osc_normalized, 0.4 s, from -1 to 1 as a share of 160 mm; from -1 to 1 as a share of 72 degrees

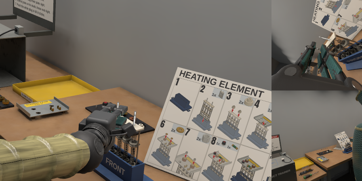R 679 -346 202, 70 71 -3, -2 -3 -100, 18. Camera 169 -1254 646, 50 80 -34, 86 -50 9

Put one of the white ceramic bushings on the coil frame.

[-0.051, 0.231, 0.053, -0.104, -0.019, 0.007, 0.53]
